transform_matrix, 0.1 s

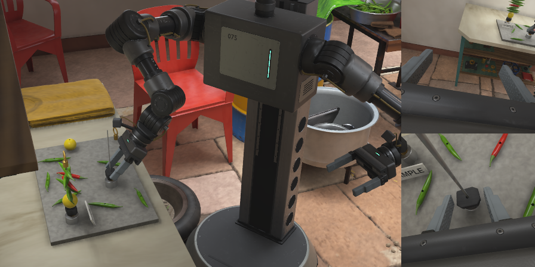R 598 -177 66, 56 -37 -74, -56 -83 0, 50. L 397 459 197, 80 -52 -30, -55 -83 -4, 110. Camera 1588 829 1040, -70 -49 -52, -58 81 2
right matrix: 0.618 -0.556 0.555 0.598 -0.414 -0.831 -0.372 -0.177 0.668 0.000 -0.744 0.066; gripper: 0.050
left matrix: 0.225 -0.552 0.803 0.397 -0.201 -0.832 -0.517 0.459 0.954 -0.045 -0.298 0.197; gripper: 0.110

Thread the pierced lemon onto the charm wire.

right matrix: 0.622 -0.549 0.559 0.575 -0.408 -0.836 -0.367 -0.177 0.669 0.001 -0.744 0.088
left matrix: 0.224 -0.552 0.803 0.396 -0.201 -0.832 -0.516 0.459 0.954 -0.045 -0.297 0.197
